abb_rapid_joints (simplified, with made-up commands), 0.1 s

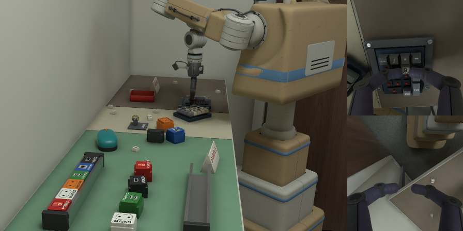R joints 134 40 -104 125 -84 34 82, 313 -264 1053, 0 0 -100, 0 100 0, 20, tips 0 -19 130, 0 18 130. L joints 106 7 -112 105 -67 9 -44, 343 102 882, 0 0 -100, 63 -78 0, 9, tips 0 14 130, 0 -12 131. Torso joints 481. Base. Camera -742 1333 1355, 66 -68 -32, -71 -70 4
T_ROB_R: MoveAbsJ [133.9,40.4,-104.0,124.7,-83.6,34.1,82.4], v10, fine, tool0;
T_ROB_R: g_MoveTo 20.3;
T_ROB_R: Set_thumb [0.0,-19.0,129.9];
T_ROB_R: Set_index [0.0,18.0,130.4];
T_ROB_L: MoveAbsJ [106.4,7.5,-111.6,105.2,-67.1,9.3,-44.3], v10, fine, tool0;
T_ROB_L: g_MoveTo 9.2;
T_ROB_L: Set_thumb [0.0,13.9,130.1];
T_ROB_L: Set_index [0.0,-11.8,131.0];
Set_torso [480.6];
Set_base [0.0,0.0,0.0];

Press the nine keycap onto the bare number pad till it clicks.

T_ROB_R: g_MoveTo 20.6;
T_ROB_R: Set_thumb [0.0,-19.0,129.8];
T_ROB_R: Set_index [0.0,18.1,130.3];
T_ROB_L: MoveAbsJ [106.5,7.6,-111.6,105.3,-67.2,9.4,-44.3], v10, fine, tool0;
T_ROB_L: g_MoveTo 0.0;
T_ROB_L: Set_thumb [0.0,11.5,128.6];
T_ROB_L: Set_index [0.0,-7.3,128.5];
